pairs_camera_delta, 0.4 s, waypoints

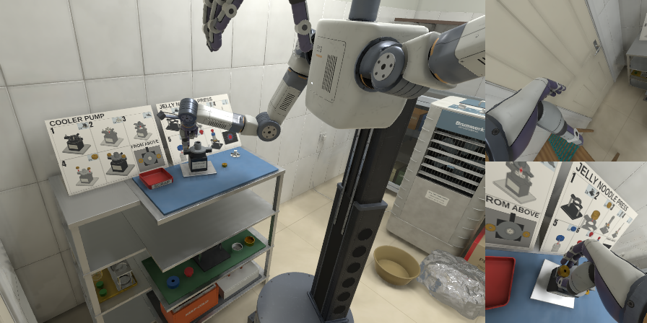R -249 -67 1245, -6 89 46, -18 -46 87, 25, tips 16 26 124, 23 66 125, 5 66 124, -10 41 57, -22 41 52. L 23 -149 348, -6 88 47, 97 -5 22, 96, tips 15 12 123, 21 -106 124, 4 -106 125, -13 -107 122, -28 -104 102. Camera 676, 6 -88 -47

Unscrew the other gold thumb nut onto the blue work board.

R: position x=+0 y=+0 z=-1 rotation rx=-0.6 ry=+17.4 rz=+9.0 grip=-22 thumb thumb_x=+1 thumb_y=+21 thumb_z=-6 index index_x=+0 index_y=-8 index_z=-2 middle middle_x=+1 middle_y=-7 middle_z=-2 ring ring_x=+0 ring_y=-1 ring_z=+3 little little_x=+2 little_y=-1 little_z=+3 | L: position x=+0 y=+0 z=+0 rotation rx=+0.1 ry=+0.0 rz=+0.0
